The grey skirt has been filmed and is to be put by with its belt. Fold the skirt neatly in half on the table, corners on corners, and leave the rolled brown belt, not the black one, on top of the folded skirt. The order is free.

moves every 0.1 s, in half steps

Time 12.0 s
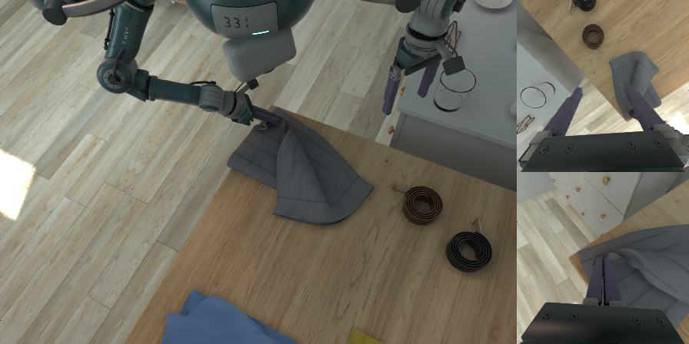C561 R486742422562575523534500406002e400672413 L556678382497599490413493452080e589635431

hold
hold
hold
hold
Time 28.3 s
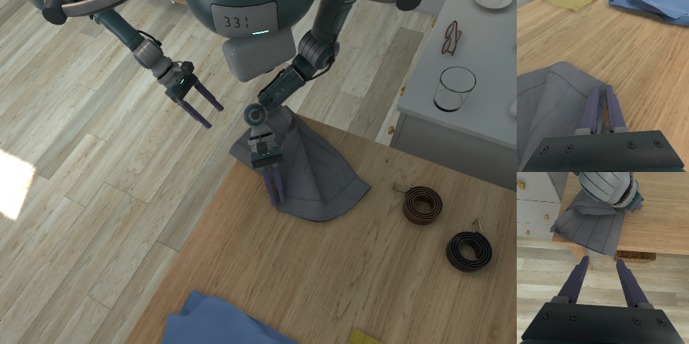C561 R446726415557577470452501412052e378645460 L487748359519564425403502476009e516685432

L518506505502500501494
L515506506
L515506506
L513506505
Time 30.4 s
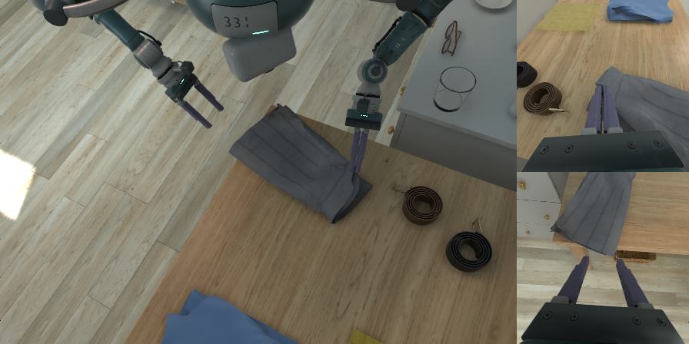C561 R446726415557577470452501412052e378645460 L536728368482565426403500524002e579657444

L558578499501480498500
L542576494501476498500
L525568489501476498500e438560520
L515558490500480500500e442552513
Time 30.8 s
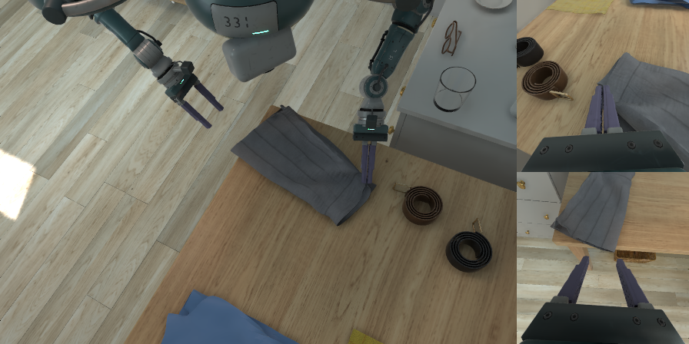C561 R446726415556577470452501412052e378645460 L543742367493565424400500509002e571666449

L507536495500488500500
L504516498
hold
L500500500
hold
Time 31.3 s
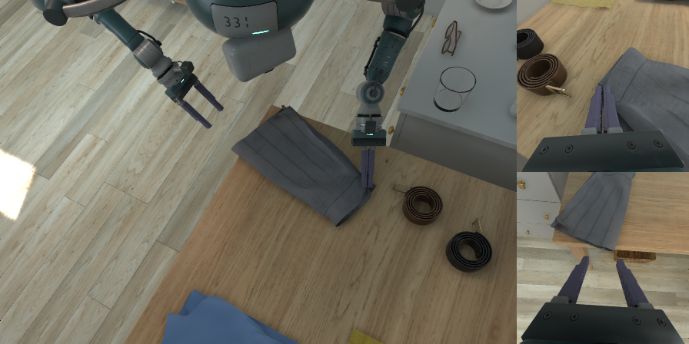C561 R446726415557577470452501412052e378645460 L544745367496565424400500506002e566670450

hold
L500500500500498500514
hold
hold
hold
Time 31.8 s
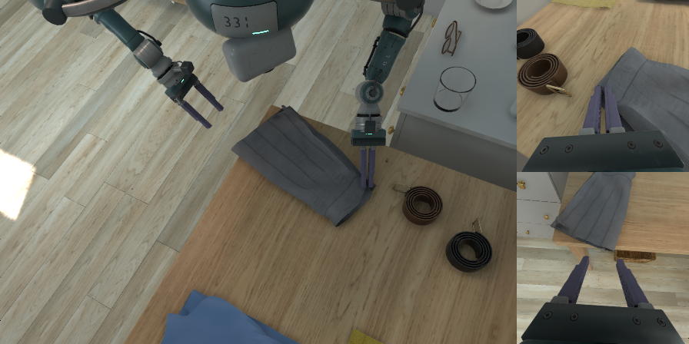C561 R446726415557577470452501412052e378645460 L544745367496565424400500505010e566670450

hold
hold
L500500500500502500514
hold
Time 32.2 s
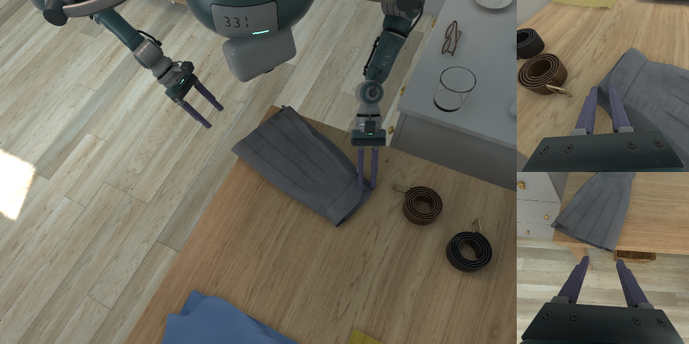C561 R446726415557577470452501412052e378645460 L544745367496565424400500505025e566670450

hold
hold
L500500500500498500515
L507498499
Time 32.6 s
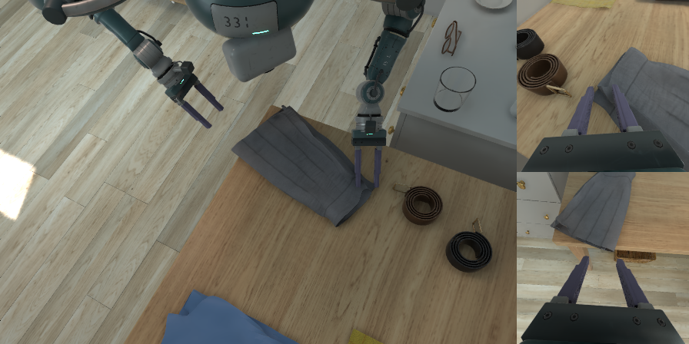C561 R446726415557577470452501412052e378645460 L544745367496565424400500506039e566670450

L514494499500500500512
L519484499
L519472499
L506458497500496500500
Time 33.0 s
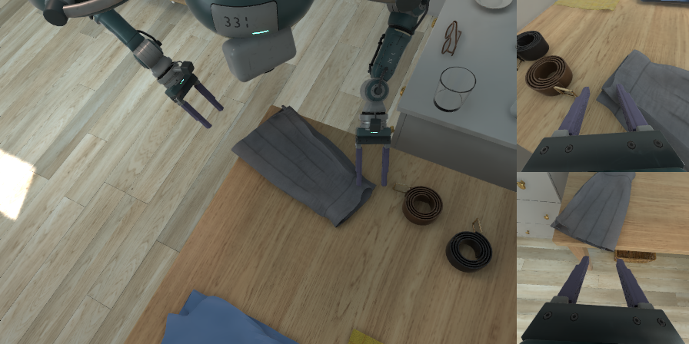C561 R446726415557577470452501412052e378645460 L547742367496565424400500506051e569667450

L488450493503492499495
L451458488506484501500
L418476483511474501491
L393490482512466502500
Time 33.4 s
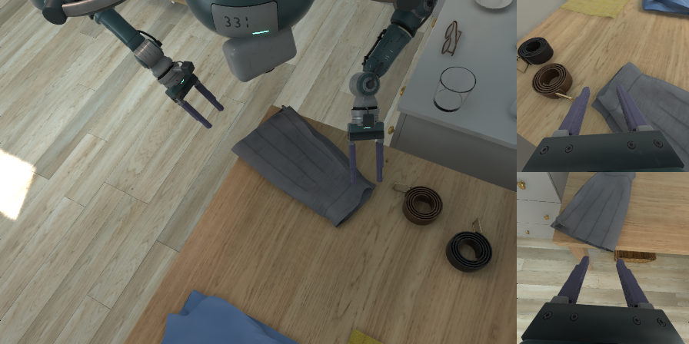C561 R446726415557577470452501412052e378645460 L540735365503568426400500496049e569668446

L385496480512466502491
L397504483512470502500
L414518485511474501500
L445538492507482499500
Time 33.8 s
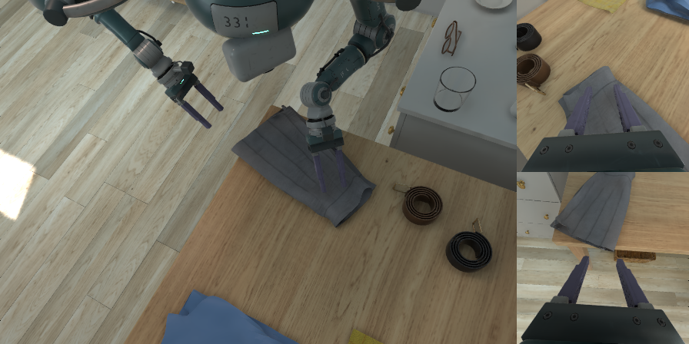C561 R445726415556577470452501412052e379645461 L520735361517573434403500475040e547683441

L472556496
L496554500502498501500
L502540501
L502528501
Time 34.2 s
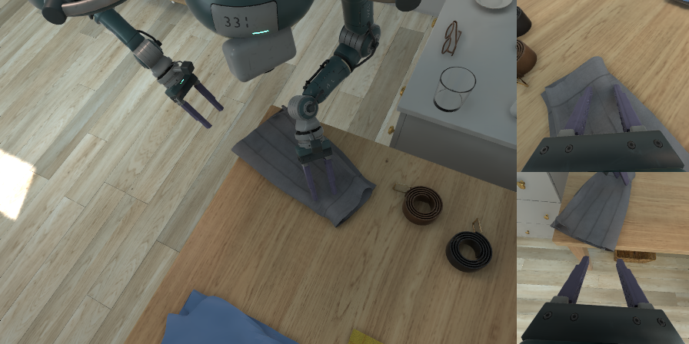C561 R446726415557577470452501412052e378645460 L517744361520574436404500471040e541685438

L500522500
L500514500
hold
hold
L502502497
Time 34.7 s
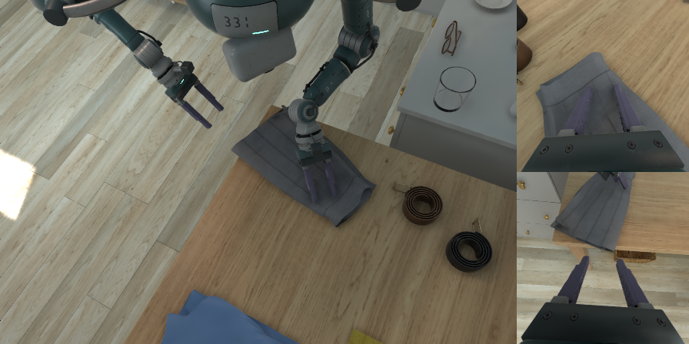C561 R446726415557577470452501412052e378645460 L516747361519574436404500471040e540685438

L508504491
L513504482500498500500
L518502476500496500500
L522502473500494500500
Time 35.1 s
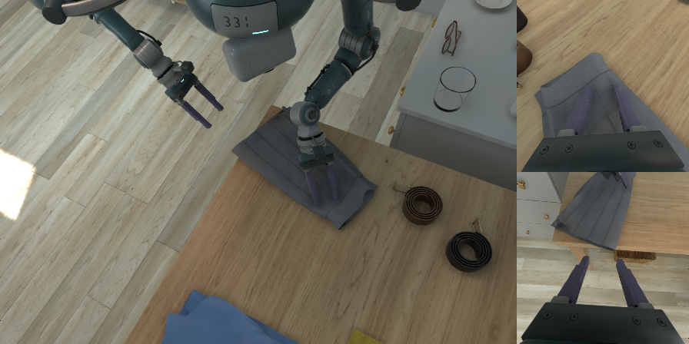C561 R446726415557577470452501412052e378645460 L518747358520574436404500470040e541685436

L522502473500494500500
L522502473
L520502472500496500500e496502484
L523502472500494500500
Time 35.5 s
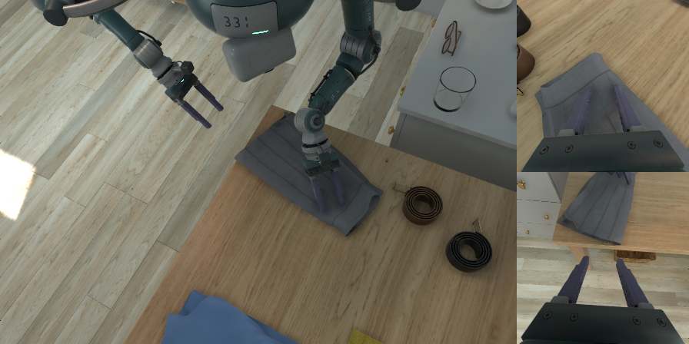C561 R446726415557577470452501412052e378645460 L522747353522574436405500468040e541685433

L520502472500494500500
L520502472500494500500
L519502474
L514502483500496500500
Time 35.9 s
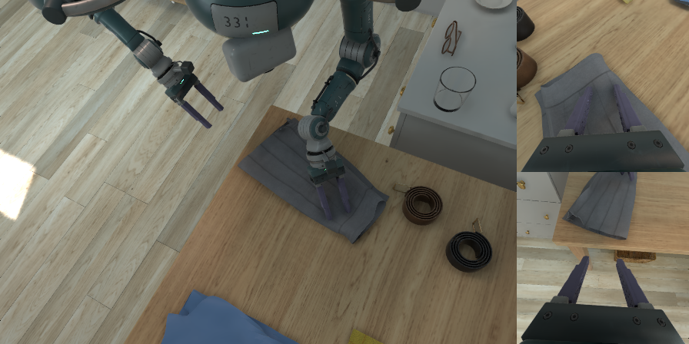C561 R446726415557577470452501412052e378645460 L525747348524574437407500464040e540685429

hold
hold
hold
L503484499
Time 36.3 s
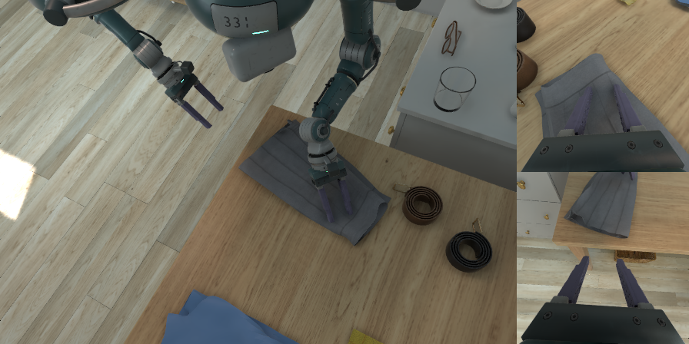C561 R446726415557577470452501412052e378645460 L526747347524574437407500463040e540685429

L504464500
L516446500503500499500
L532442504504498500507
L562446508506498501500
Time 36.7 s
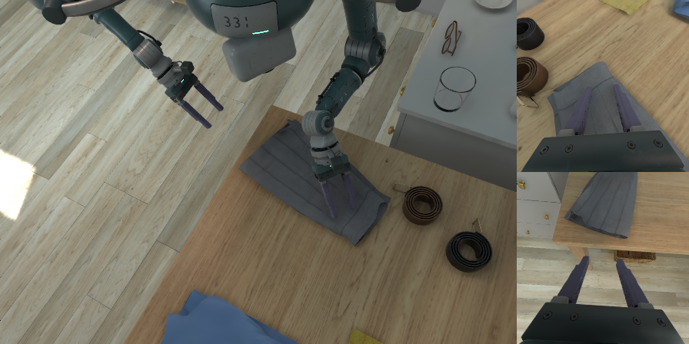C561 R446726415557577470452501412052e378645460 L528739348525575439407500463040e544685430

L591456510509496505513
L610466512511496504500
L613470512511494504506e578462512
L612476513510494503500e573458514
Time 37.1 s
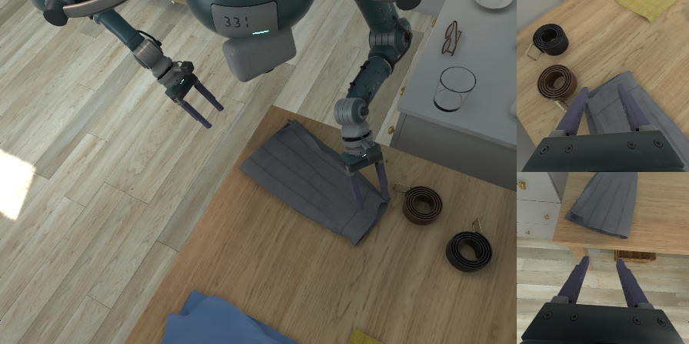C561 R446726415557577470452501412052e378645460 L547731350524579444408500461056e559679432

L614482514510494503500e570452515
L616488515511494504500e567448511
L614496514511496504500e561446507
L608506513510496506500e551450504
